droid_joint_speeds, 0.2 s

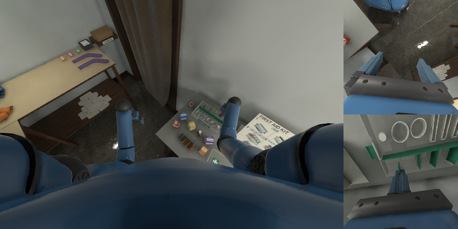R joints 26 19 69 -3 -79 18, 528 -450 95, 12 -12 -99, 69 72 0, 2. L joints 5 0 112 0 -110 -5, 436 247 195, 4 1 -100, 0 100 1, 94. Torso joints 831. Base. Camera 95 -2 938, 47 -1 -88, -3 -100 0

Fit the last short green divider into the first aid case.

[-0.01, 0.02, -0.12, -0.01, 0.09, 0.02, 1.00, 0.00, 0.01, -0.02, 0.00, 0.00, 0.00, 0.00, 0.000, 0.000, 0.000, 0.00]
